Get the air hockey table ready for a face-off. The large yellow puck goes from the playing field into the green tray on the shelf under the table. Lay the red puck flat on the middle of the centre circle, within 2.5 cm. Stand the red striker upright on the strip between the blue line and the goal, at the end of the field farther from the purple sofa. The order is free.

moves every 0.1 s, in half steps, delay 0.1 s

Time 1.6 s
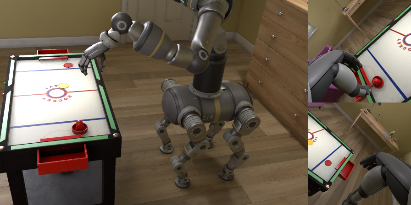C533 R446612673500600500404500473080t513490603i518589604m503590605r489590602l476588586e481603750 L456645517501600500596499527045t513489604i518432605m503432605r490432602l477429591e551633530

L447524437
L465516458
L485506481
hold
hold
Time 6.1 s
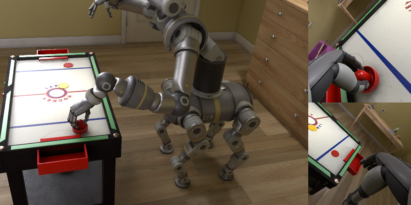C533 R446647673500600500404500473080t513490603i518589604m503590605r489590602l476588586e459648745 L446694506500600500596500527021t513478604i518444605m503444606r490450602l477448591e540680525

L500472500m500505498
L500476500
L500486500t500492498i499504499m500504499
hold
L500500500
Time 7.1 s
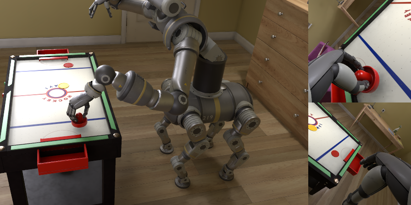C533 R446647673500600500404500473080t513490603i518589604m503590605r489590602l476588586e459648745 L444689509500600500597500526021t513478604i517444605m503444605r490450602l477448591e537678524

L457500585500506500500
L453500592500508500500
L452500596500508500500
L452500596501508499500
L450498595501508501500
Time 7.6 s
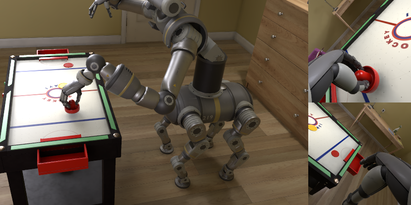C533 R446647673500600500404500473080t513490603i518589604m503590605r489590602l476588586e459648744 L433689532501600499598500520021t513478604i517444605m503444605r490450602l477448591e526682530

L450500595501508501500
L452500596500508500500
L452500596500508500500
L452500593500508500500t499492498i500505499
L452500593500506500500
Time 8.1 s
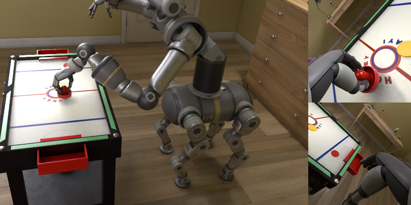C533 R446647673500600500404500473080t513490603i518589604m503590605r489590602l476588586e459648744 L420688558500600500599500513021t513478604i517444605m503444605r490450602l477448591e509685540

L450498595500506500500
L452498596500508500500
L452500596500508500500
L450500595501508501500
L450500595501508501500
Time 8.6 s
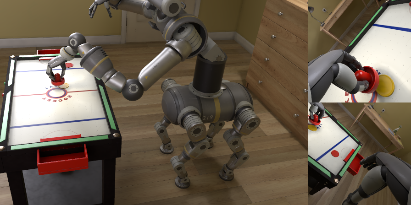C533 R446647673500600500404500473080t513490603i518589604m503590605r489590602l476588586e459648744 L407688583501600500600499506021t513478604i517444605m503444605r490450602l477448591e493684555

L453500595500508500500
L453500595500508500500e454476561
L452498593499508501500
L453498592500506503500
L457500587501506501500t500491498m501505498
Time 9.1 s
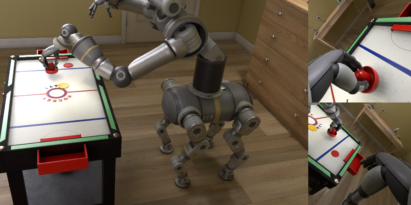C533 R446647673500600500404500473080t513490603i518589604m503590605r489590602l476588586e459648745 L394688608501600500600499499021t513478604i517444605m503444605r490450602l477448591e481679572

L459500579500506500500
L463500572500506500500e470458546
L468504566500506500500e473452530
L473512551e480458525
L477520541501502501500t500489498i500506499e487470523
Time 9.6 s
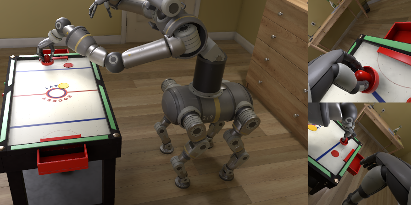C533 R446647673500600500404500473080t513490603i518589604m503590605r489590602l476588586e459648744 L384689628501600500600499494021t513478604i517445605m504445605r490450602l477448591e472669586

L486526528t501488497e492482512
L494528513500502500500e496492502
L496524504e498496496
L499518501m500506498e500498494
L500508500e501498496
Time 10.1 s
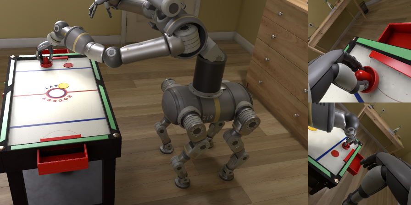C533 R446647673500600500404500473080t513490603i518589604m503590605r489590602l476588586e459648744 L381695633501600500600499493021t513478604i518445605m504444605r490450602l477448591e470664589

hold
hold
hold
L500502500t500491498i500505499m500504499
Lt500497500i500502500m500501500e500494494
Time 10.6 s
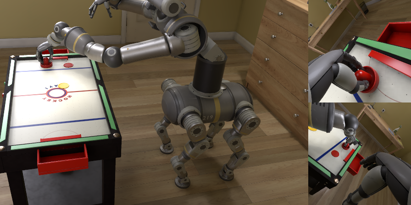C533 R446647673500600500404500473080t513490603i518589604m503590605r489590602l476588586e459648744 L381696633501600500600499493021t513478604i518445605m503445605r490450602l477448591e470664589

Lt500501500i500499500m500499500
L500498500r500499500l500499500e498488493
L500488500t500501500i500499500m500499500r500498500l500498500e497484492
L501476499i500499500m500499500e497478489
L511462502500502500500t500503500i500497500m500497500r500496500l500496500e496474480
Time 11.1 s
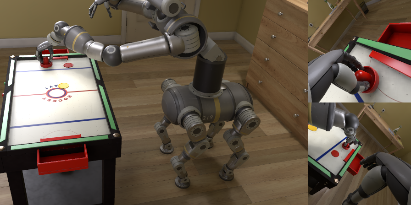C533 R446647673500600500404500473080t513490603i518589604m503590605r489590602l476588586e459648744 L381694633501600500600499493025t513480605i518443606m503443605r490449602l477447591e469661587

L526452504500504500500t500506500i500493500m500493500r500491500l500491500e500478470
L554460508500510500500t500509500i500490500m500490500r500489500l499487501e510498453
L583478512500516500500t500510500i500489500m500489500r500485500l500487500e518518441
L596498513500518500500t500509500i500490500m500490500r500489500l500487500e525530439
L590514513500516500500r500490500e524532449
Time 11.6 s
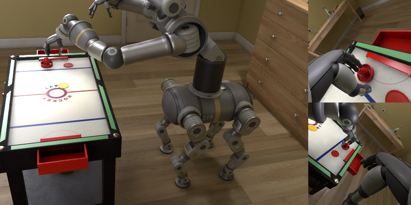C533 R446647673500600500404500473080t513490603i518589604m503590605r489590602l476588586e459648745 L395686635500600500599500484045t513490605i518432606m503432605r490435602l476432592e471659577

L570530512501512499500r500494500
L547546507500510497500
L523548504
L507538501500502500500
L500522500
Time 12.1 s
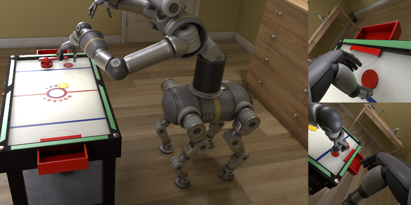C533 R446647673500600500404500473080t513490603i518589604m503590605r489590602l476588586e459648744 L409695637501600500597499475054t513494605i518427606m503427605r490427602l477425592e476668569

hold
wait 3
Lt500502500i499497500m500504499r500501500
Lt500507500i498492500m500519491r500513497l501506501
Lt500512500i496487499m501531476r501533482l504527497
Lt500514499i496487498m502531466r502536465l506542479
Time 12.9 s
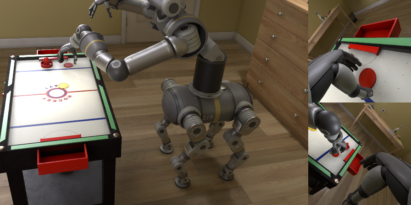C533 R446647673500600500404500473080t513490603i518589604m503590605r489590602l476588586e459648744 L408697637500600500597500475055t513496605i517424606m503433604r490430602l477427592e477669568

Lt500511498m501518467r502526461l504535461
Li498496499m500507482r501510473l502516462
Lt500502499m501501491l500501478
Lm501500496l500499494
Lt500494502i500502501r500499496l500499497
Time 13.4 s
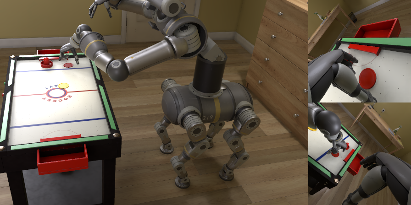C533 R446647673500600500404500473080t513490603i518589604m503590605r489590602l476588586e459648744 L408697637500600500597500475061t513510603i513411604m505463565r491467560l482468553e477669568

L500502500t500491500i500505502r500499496
L500506500t500491498i500508501
L500508500i500510496
L500508500t500496495i500505497
L500506500t500498497i500503496
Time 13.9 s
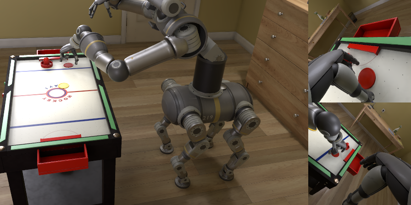C533 R446647673500600500404500473080t513490603i518589604m503590605r489590602l476588586e459648744 L408698637500600500597500475046t513500602i513420605m506463562r491466556l482467550e477670569

L500506500t500493500i500506500m500500499r500500499
L500508500t498500500i500501498m499500500r501500500
L500508500t498500499r501500500
L501508499r500500501
L501506499t501501499
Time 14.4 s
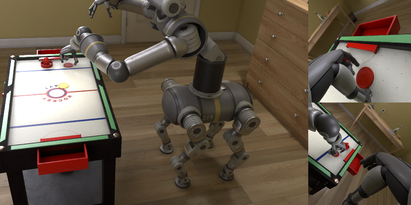C533 R446647673500600500404500473080t513490603i518589604m503590605r489590602l476588586e459648744 L408700637500600500597500475041t511497600i513424601m505463562r492466555l482467550e478671569

L500506500r499500500
L499508501
L500508500
L500506500
L500506500
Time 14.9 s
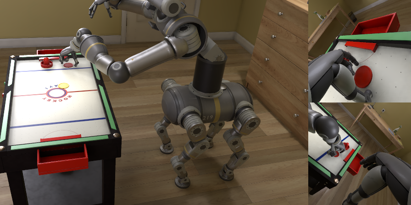C533 R446647673500600500404500473080t513490603i518589604m503590605r489590602l476588586e459648744 L409702637500600500597500475042t512498599i513423600m505463562r491466556l482467550e478672569

L500508500
L500510500
L500500500
Lt501500500
Li500501500
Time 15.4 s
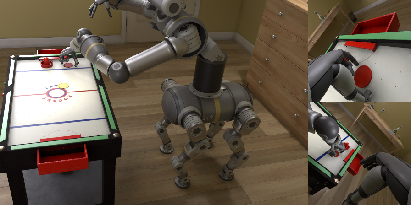C533 R446647673500600500404500473080t513490603i518589604m503590605r489590602l476588586e459648744 L409702637500600500597500475042t512498599i513423600m505463562r491466556l482467550e478672569

hold
Li499501500
hold
L500502500t500497496i500503496
L500506500t500495494i501505494
L500510500
L500510500t500496496i500504495
L500506500t500496497i500504497
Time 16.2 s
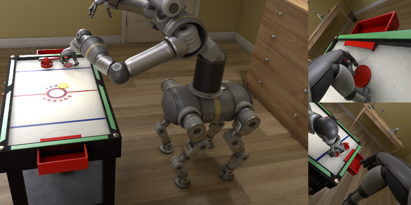C533 R446647673500600500404500473080t513490603i518589604m503590605r489590602l476588586e459648744 L409703637500600500597500475035t513494594i513428595m505463562r491466556l482467550e478673569

L499506499t500494498i500505498
L499504499i500504499
Lt500501500i500501500
Lt500499500i500503499m501500499r500500499
Lt500497500i500505499m501500497r500500497l501500498
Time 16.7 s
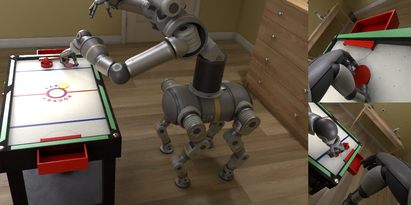C533 R446647673500600500404500473080t513490603i518589604m503590605r489590602l476588586e459648744 L408704637500600500597500475029t513489591i513432591m505463562r491466556l482467550e479673569

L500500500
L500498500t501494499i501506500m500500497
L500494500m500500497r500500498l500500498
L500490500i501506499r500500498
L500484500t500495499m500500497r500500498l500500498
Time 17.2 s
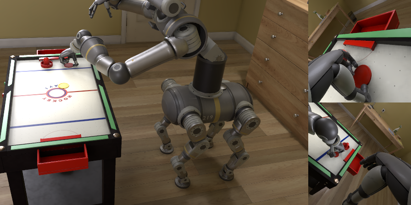C533 R446647673500600500404500473080t513490603i518589604m503590605r489590602l476588586e459648744 L409703637500600500597499475028t513489591i513433592m505463559r491466553l482467548e478673569

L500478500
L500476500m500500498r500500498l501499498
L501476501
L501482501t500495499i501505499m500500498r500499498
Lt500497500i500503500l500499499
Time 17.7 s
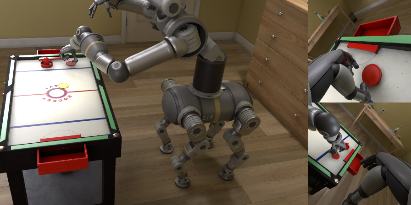C533 R446647673500600500404500473080t513490603i518589604m503590605r489590602l476588586e459648744 L409698637500600500597500475022t513485590i514438591m505463555r492467550l482466545e478671569

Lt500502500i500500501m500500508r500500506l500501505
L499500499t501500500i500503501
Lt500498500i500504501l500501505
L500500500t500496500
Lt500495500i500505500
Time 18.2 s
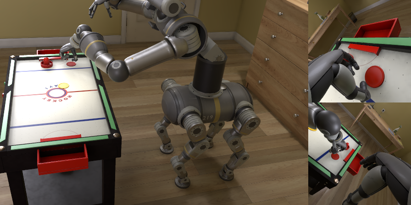C533 R446647673500600500404500473080t513490603i518589604m503590605r489590602l476588586e459648744 L409697637500600500597500475018t514483590i514442591m506463562r492467555l482467549e477670569

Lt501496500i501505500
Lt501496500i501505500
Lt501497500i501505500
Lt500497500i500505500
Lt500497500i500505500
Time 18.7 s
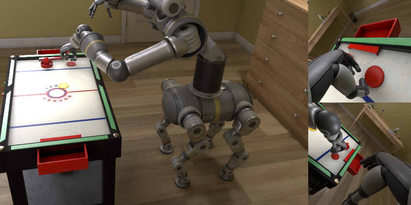C533 R446647673500600500404500473080t513490603i518589604m503590605r489590602l476588586e459648744 L409697637500600500597500475009t514477590i515449592m506463563r492466556l482467550e477670569

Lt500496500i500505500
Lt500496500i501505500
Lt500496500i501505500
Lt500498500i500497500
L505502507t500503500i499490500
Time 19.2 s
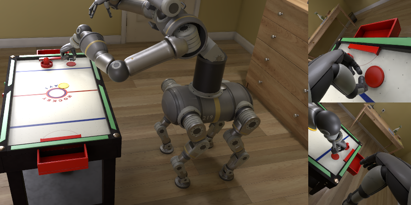C533 R446647673500600500404500473080t513490603i518589604m503590605r489590602l476588586e459648744 L409697637500600500597500475000t515472591i516456592m506463563r492466556l482467550e477670569

L511504515t500508501i498486500
L514506520t499510500i498486499
L512504516t499510500i498488499
L506504511t498511500i498489500
L503502505t499511501i499489502
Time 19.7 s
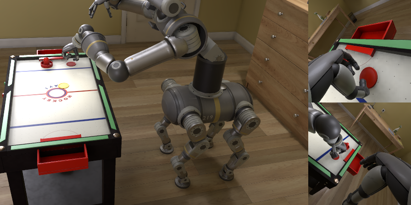C533 R446647673500600500404500473080t513490603i518589604m503590605r489590602l476588586e459648744 L411698640500600500597500475016t514480591i514440591m506463563r492466556l482467550e477671570

Lt499512506i499489506
Lt500511508i500492507
Li500493506
Lt500504503
hold
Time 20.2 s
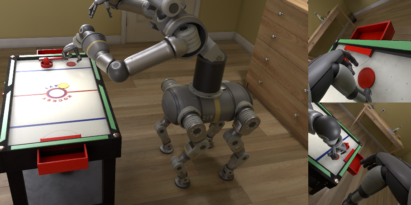C533 R446647673500600500404500473080t513490603i518589604m503590605r489590602l476588586e459648744 L411698641500600500597500475041t513497599i513424599m506463563r492466556l482467550e477672571

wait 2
L500506500
L500510500
L500512500
L500510503
L501510501
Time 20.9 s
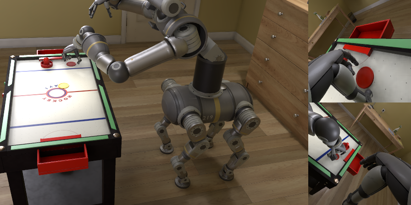C533 R446647673500600500404500473080t513490603i518589604m503590605r489590602l476588586e459648744 L411700641500600500597500475042t513498599i513423600m506463563r492466556l482467550e478673571

L500510500
L500512500
L500512500
L500500500
hold
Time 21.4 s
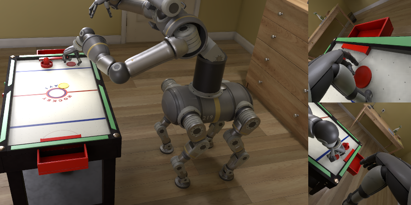C533 R446647673500600500404500473080t513490603i518589604m503590605r489590602l476588586e459648744 L411702641500600500597500475042t512498599i513423600m506463563r492466556l482467550e478674571

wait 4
Li500501500
L500504500t500496495i500504495
L500508500t500495494i500505494
L500510500i500505494
L499508499t500496495i500505495
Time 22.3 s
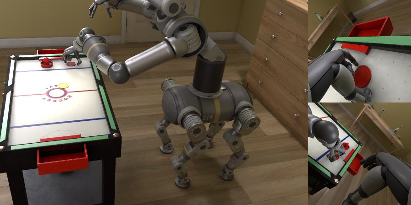C533 R446647673500600500404500473080t513490603i518589604m503590605r489590602l476588586e459648744 L411703641500600500597500475037t513495595i513427596m506463563r492466556l482467550e478674571

L499506499t500496497i500505497
L500504500t500494498i500504499
L500502500i500505500
Lt500499500i500502500
Lt501497500i501505499m500500498r500500498l500500499
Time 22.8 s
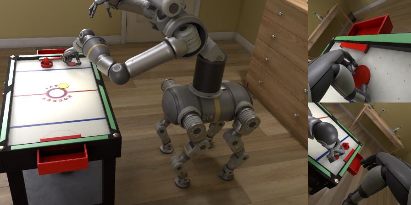C533 R446647673500600500404500473080t513490603i518589604m503590605r489590602l476588586e459648744 L411704641500600500597500475029t513489591i513432592m506463563r492466556l482467550e478675571

L500502500m500500497l501500498
L500500500t501495499i501506499r500500497
L500496500t500495499m500500497l501500498
L500492500m500500497r500500498l500500498
L500486500
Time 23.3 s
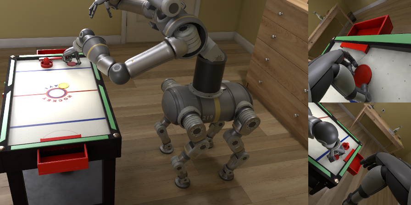C533 R446647673500600500404500473080t513490603i518589604m503590605r489590602l476588586e459648744 L411703641500600500597499475028t514488591i513433592m506463559r492466553l483467548e478675571

L500482500m500500497r500500498l500500498
L501478501
L501476501m500500498r500500498l500499498
L500476500m500500498r500499498
hold
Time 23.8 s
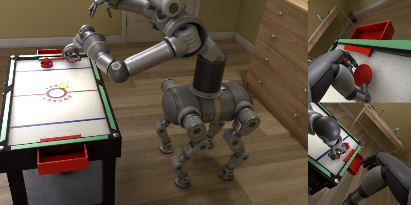C533 R446647673500600500404500473080t513490603i518589604m503590605r489590602l476588586e459648744 L411698641500600500597500475028t513488591i513433592m506463556r492467550l482466545e477673571

hold
L500500500
Lr500499499l500499499
L500498497
L499490480500502500500
L499482456
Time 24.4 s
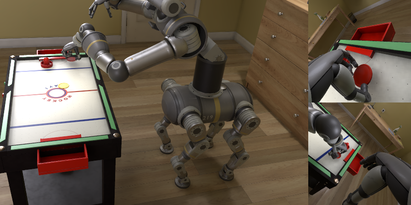C533 R446647673500600500404500473080t513490603i518589604m503590605r489590602l476588586e459648744 L411697641500600500597500475028t513488591i513433592m506463554r492465548l482465544e477672571

L499486429500504500500e521490444
L499494408500506500500e531492429
L497498395500508500500e540494425
L497500393500508500500e543496428
L497500393500508500500e543494434
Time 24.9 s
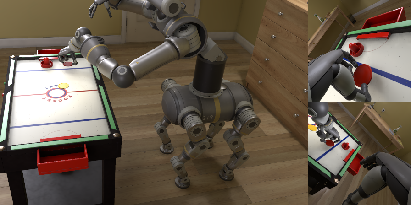C533 R446647673500600500404500473080t513490603i518589604m503590605r489590602l476588586e459648745 L411694619500600500595500470028t513488591i513433592m506463554r492465548l482465543e483670556

L498502394501508499500e545492441
L498498394500506500500e545490446
L498498394500506500500e543490452
L497500401500506500500e537490458
L498502409500506500500
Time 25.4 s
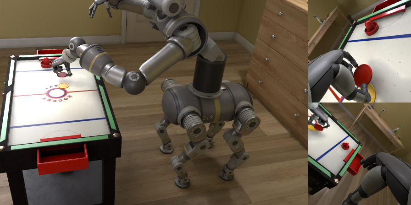C533 R446647673500600500404500473080t513490603i518589604m503590605r489590602l476588586e459648745 L410694590500600500593500464028t513488591i513433592m506463554r492465548l482465543e495668541

L498502421500506500500
L497508428500506500500
L498520442
L499528456500502500500
L500532473
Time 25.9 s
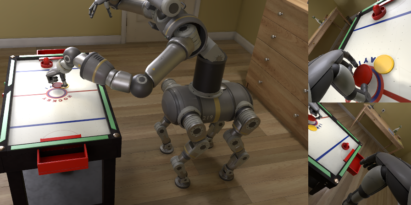C533 R446647673500600500404500473080t513490603i518589604m503590605r489590602l476588586e459648744 L410697572500600500592500460028t513488591i513433592m506463554r492465548l482465543e502667534

L499530486
L500526497
L500518500
L499510501
hold
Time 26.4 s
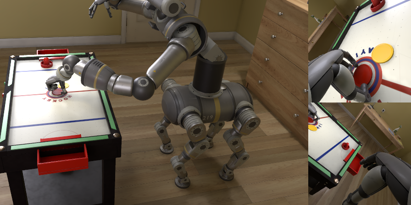C533 R446647673500600500404500473080t513490603i518589604m503590605r489590602l476588586e459648744 L409703569500600500591500460028t513488591i513433592m506463554r492465548l482465543e504669534

hold
hold
L501500501500502500500t500498499i501503499
Lt500501500i500501500
L500498500i500499500
L500494500t499501500
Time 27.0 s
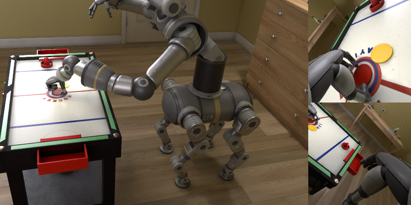C533 R446647673500600500404500473080t513490603i518589604m503590605r489590602l476588586e459648744 L409703569500600500591500459028t513488591i514433592m506463554r492465548l482465543e504670534

L500486500t500502500i500498500m500500501r500500501l500500501
L500478500t499505503i499495503m500501504r500500503l500500502
L502462504t500508507i500494506m500501506l500502504
L504450514500504500500t500508507i500493507m500500505l500501503e491474495
L509456541500512500500t500505505i500495505m500500504r500500502
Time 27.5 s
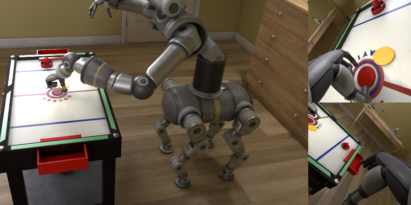C533 R446647673500600500404500473080t513490603i518589604m503590605r489590602l476588586e459648744 L410699569500600500591500459035t513493594i513428595m506464558r492465550l482465545e503668534

L516474563500520500500l500500501
L520500568500522500500m500500502l500500501
L516516554500518500500r500501503l501501503
L510528533500510500500
L504530517500504500500r500500502l500500501
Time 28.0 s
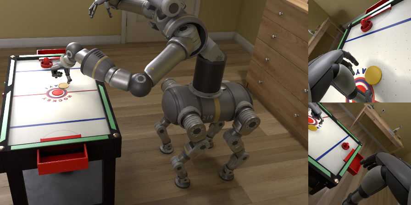C533 R446647673500600500404500473080t513490603i518589604m503590605r489590602l476588586e459648744 L413694583500600500584500446042t513498599i513423600m506464562r492465553l482466548e500667535

L500520506500502500500r500500501l500500501
hold
hold
hold
L500502500
L500506500
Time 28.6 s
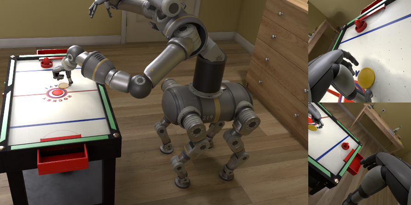C533 R446647673500600500404500473080t513490603i518589604m503590605r489590602l476588586e459648744 L414698585500600500583500444042t513498599i513423600m506463562r492466555l482467551e501669536

L499510501
L499512501
L499510501
L500510500
L500510500
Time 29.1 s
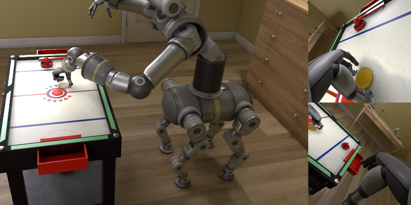C533 R446647673500600500404500473080t513490603i518589604m503590605r489590602l476588586e459648744 L414700585500600500583500444042t513498599i513423600m506463562r492466555l482467551e501670537

L500512500
L500510500
L500512500
L500514500
L500500500
